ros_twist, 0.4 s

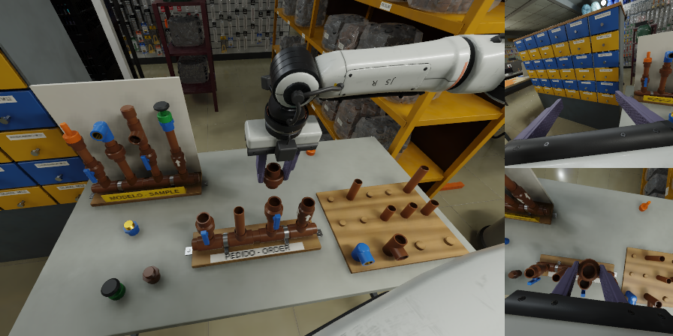R 446 -220 230, 21 -6 -98, -27 -96 0, 49. L 416 485 243, 96 20 -21, 21 -98 0, 128. Base. Head -24 45. Camera 144 -33 606, 65 -29 -71, -41 -91 0

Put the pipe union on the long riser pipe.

right_twist: {linear: {x: -0.084, y: 0.203, z: 0.035}, angular: {x: 0.00, y: 0.00, z: 0.00}}
right_gripper: {position: 0.039}
left_twist: {linear: {x: 0.000, y: 0.000, z: 0.000}, angular: {x: 0.00, y: 0.00, z: 0.00}}
left_gripper: {position: 0.128}
cmd_vel: {linear: {x: 0.000, y: 0.000}, angular: {z: 0.000}}
head: {pan: 0.00, tilt: 0.00}
